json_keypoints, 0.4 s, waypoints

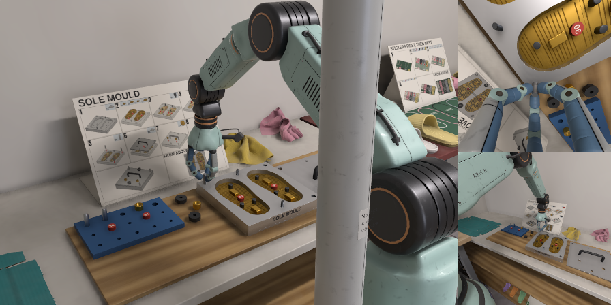R 592 -39 72, 1 0 -100, -48 88 0, 11, tips 0 -13 146, 12 7 147, -11 7 147. Base. Camera -297 527 657, 73 -53 -44, -58 -82 3
{"arm": {"points": [591.2, -39.7, 192.3, 599.3, -52.5, 72.3, 584.5, -25.7, 72.4], "thumb": [0.0, -12.7, 146.4], "index": [12.2, 6.7, 146.7], "middle": [-11.4, 6.6, 147.1]}, "base": [0.0, 0.0, 0.000]}

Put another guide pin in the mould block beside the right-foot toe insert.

{"arm": {"points": [591.1, -39.1, 206.3, 601.9, -57.0, 86.4, 581.8, -21.2, 86.3], "thumb": [0.0, -17.8, 145.9], "index": [16.8, 9.5, 145.8], "middle": [-16.0, 9.4, 146.2]}, "base": [0.1, 0.4, 0.000]}
